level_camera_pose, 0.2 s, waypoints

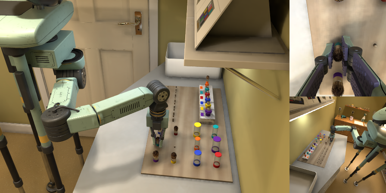R 32 831 866, 0 100 0, 99 0 -14, 13. Base. Camera 868, -2 57 82, 100 3 0
R508708467500600500599500486013 B500500500

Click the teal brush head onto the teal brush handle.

R511693470500600500599500485008
